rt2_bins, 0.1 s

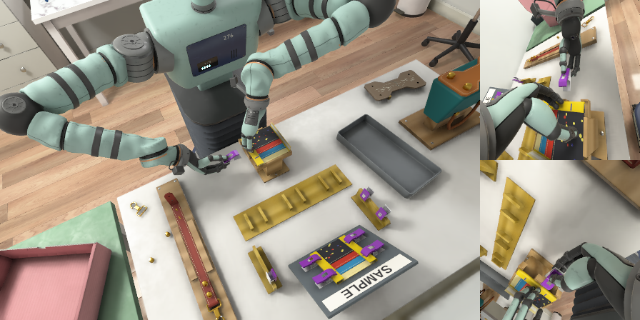R 395 -125 84, 17 98 -6, 0 -6 -100, 6, tips 13 32 103, 19 50 104, 4 51 104. L 378 -25 100, -14 15 -98, -69 69 20, 48, tips 13 -9 105, 18 -70 105, 3 -69 105. Base. Camera 833 -218 735, -53 17 -83, 44 89 -10

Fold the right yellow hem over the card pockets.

0 124 130 127 136 128 128 255 128 128 128 128 128 128 128 128 128 128 128 128 128 128 128 105 128 128 128 128 128 128 128 128 128 128 128 128
